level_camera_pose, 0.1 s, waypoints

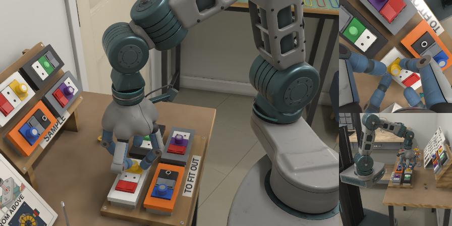R -76 529 567, 0 100 0, -23 0 -97, 48, tips 0 -33 129, 23 0 159, 0 34 127, -24 0 159. Base. Camera 1453, 0 58 81, 100 0 0
R481632392500600500477500403048t500500500i500500500m500500500r500500500 B500500500

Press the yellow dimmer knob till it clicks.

R480628392500600500477500403047i499500498m500499500r502500498
